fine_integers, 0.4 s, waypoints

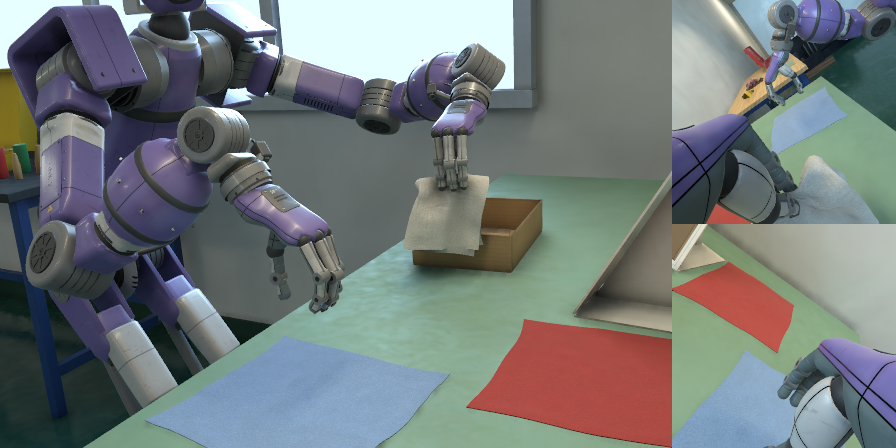R 536 -290 913, 0 0 -100, 100 -4 0, 50, tips 15 14 124, 21 79 125, 4 80 125, -13 80 122. L 560 93 966, 2 -23 -97, -8 97 -23, 0, tips 15 -38 125, 21 -51 126, 3 -50 125, -13 -47 122. Base. Camera 1026 -975 1228, -52 81 -27, 85 52 -8
53575,-28963,91309,22683,21690,60,5013,1549,1420,12434,2078,7898,12541,369,7967,12542,-1253,7974,12159,56040,9286,96592,-1307,31052,-3596,0,1484,-3751,12505,2088,-5054,12571,272,-4976,12482,-1282,-4708,12203,0,0,0

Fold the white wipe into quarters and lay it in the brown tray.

53577,-28911,91386,22664,21672,77,4996,1534,1371,12412,2049,7944,12534,365,7982,12546,-1209,7982,12143,55333,12369,95592,-1305,30852,-5035,0,1984,-7600,10511,1886,-2876,11513,473,-4134,11973,-1278,-4774,12194,3,11,0
